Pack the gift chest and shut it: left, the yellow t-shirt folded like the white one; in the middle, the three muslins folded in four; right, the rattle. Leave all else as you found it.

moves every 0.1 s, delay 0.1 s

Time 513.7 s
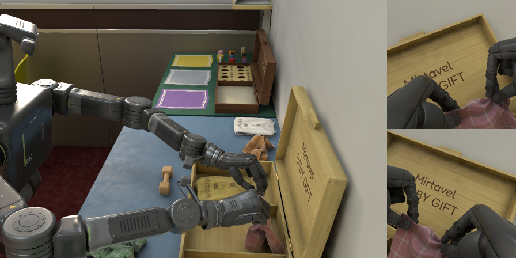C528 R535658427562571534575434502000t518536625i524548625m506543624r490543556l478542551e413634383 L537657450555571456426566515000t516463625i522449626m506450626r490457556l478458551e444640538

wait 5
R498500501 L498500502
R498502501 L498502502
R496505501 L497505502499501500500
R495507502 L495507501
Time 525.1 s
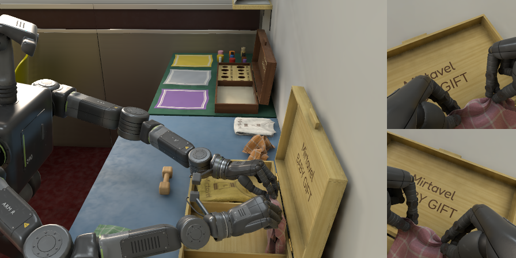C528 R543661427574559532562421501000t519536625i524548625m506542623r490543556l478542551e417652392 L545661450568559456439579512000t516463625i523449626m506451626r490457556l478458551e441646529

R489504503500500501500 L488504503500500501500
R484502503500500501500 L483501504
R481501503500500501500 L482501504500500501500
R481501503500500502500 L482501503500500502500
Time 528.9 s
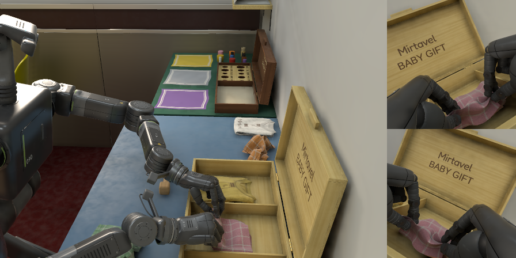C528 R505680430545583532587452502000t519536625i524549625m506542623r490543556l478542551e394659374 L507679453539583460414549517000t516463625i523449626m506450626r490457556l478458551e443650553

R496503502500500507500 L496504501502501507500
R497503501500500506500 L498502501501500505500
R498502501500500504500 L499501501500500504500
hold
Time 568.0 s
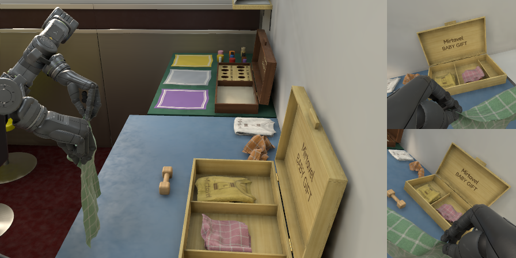C528 R428617429505598517596490526000t514537625i525549625m507551627r490543556l478542551e353600359 L417617482514590458401510488000t516454624i525450626m506451625r490457556l478458551e378575578

R499504495502492500500 L481504495500490500500e499487482
R498504495502493500500 L480505495500489500500e501489480
R499504496501493500500 L480505495500489500500e505493478
R500504496501492500500 L481504495500490500500
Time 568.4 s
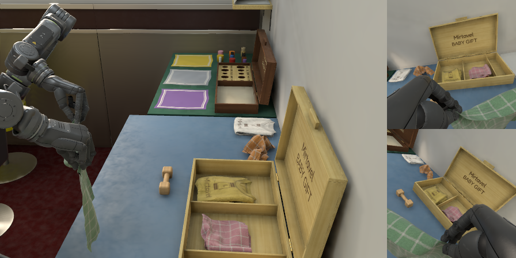C528 R428619427503598520593490536000t514537625i525549625m507551627r490543556l478542551e352604357 L410619479521589461404510473000t516454624i525450626m506451625r490457556l478458551e379571570

R499504497501493501500 L484503495500491501500
R498503497501494501500 L486503496500492501500e502494482
R498501498501496500500 L489502498500494500500e506499486
R499500499501498500500 L492502500500497500500e506502491
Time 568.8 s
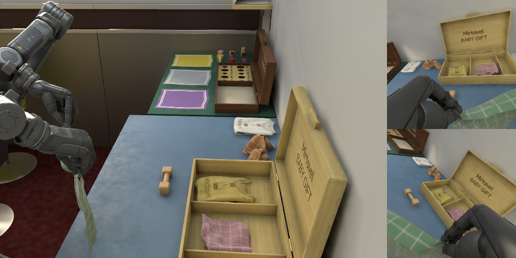C528 R428621425500598522589490544000t514537625i525549625m507551627r490543556l478542551e352606356 L405621477525590463408510463000t516454624i525450626m506451625r490457556l478458551e379568563

R500499501500499500500 Le503501496
hold
hold
hold
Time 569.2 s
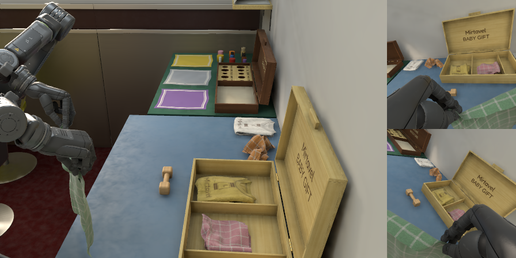C528 R428621425500597522589490545000t514537625i525549625m507551627r490543556l478542551e352607356 L403621477525590463408510461000t516454624i525450626m506451625r490457556l478458551e381568561

hold
hold
hold
hold
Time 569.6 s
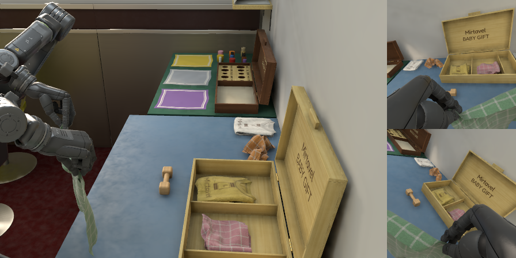C528 R428621425500597522589490545000t514537625i525549625m507551627r490543556l478542551e352607356 L403621477525590464408510461000t516454624i525450626m506451625r490457556l478458551e381568561

hold
L499499501500499500500
hold
hold
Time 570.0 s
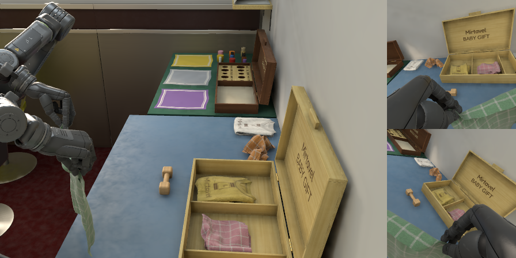C528 R428621425500597522589490545000t514537625i525549625m507551627r490543556l478542551e352607356 L403621477525590464409510461000t516454624i525450626m506451624r490457556l478458551e381568561

hold
hold
hold
hold
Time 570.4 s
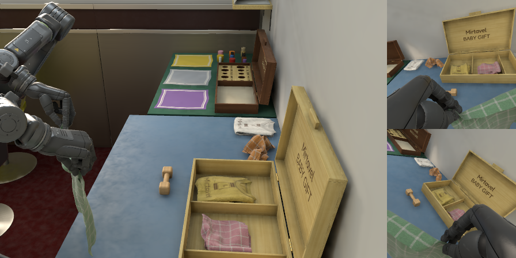C528 R428621425500597522589490545000t514537625i525549625m507551627r490543556l478542551e352607356 L403621477525590464409510461000t516454624i525450626m506451624r490457556l478458551e381568561

hold
hold
hold
hold
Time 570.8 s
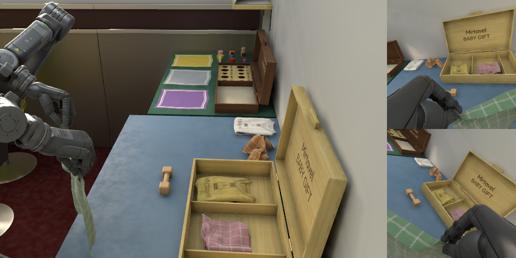C528 R428621425500597522589490545000t514537625i525549625m507551627r490543556l478542551e352607356 L403621477525590464409510461000t516454624i525450626m506451624r490457556l478458551e381568561

hold
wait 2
R499503501
R501508501 L501500503
R504515502 L503502504
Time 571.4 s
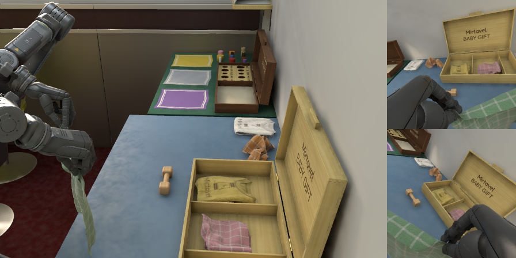C528 R428622425500598522589490545000t514537625i525549625m507551627r490543556l478542551e352607356 L403621477525590464409510461000t516454624i525450626m506451624r490457556l478458551e381568561

R507520503 L506506506
R511524506500499499500 L511513508500499499500
R516525508501500498500 L516518510500499498500
R521520511501500497500e512502505 L521518512501500497500
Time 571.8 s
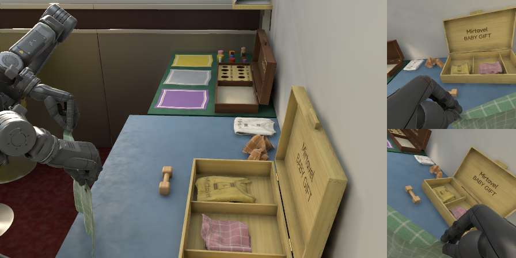C528 R432631426500597522589489545000t514537625i525549625m507551627r490543556l478542551e354611356 L407625479526590464409511460000t516454624i525450626m506451624r490457556l478458551e383572563

R524514512501500497500 L525514513501500497500
R525510513502500496500 L527512515502500496500
R526510514502500495500 L529510515502500495500
R525510513502500495500 L528511515502500495500
